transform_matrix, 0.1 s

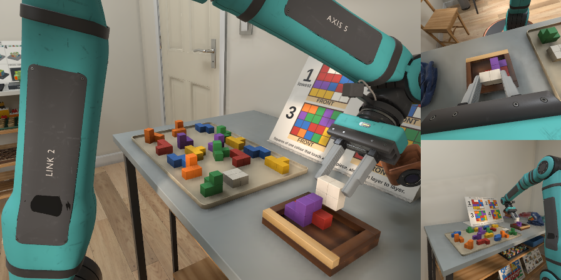R 434 -329 84, -68 18 -71, 26 97 0, 42. Camera -19 -463 321, 68 64 -35, 68 -73 0
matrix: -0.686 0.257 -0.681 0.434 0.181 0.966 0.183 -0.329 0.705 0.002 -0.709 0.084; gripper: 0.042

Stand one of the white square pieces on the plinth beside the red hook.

matrix: -0.686 0.257 -0.680 0.435 0.181 0.966 0.183 -0.329 0.704 0.002 -0.710 0.077; gripper: 0.033
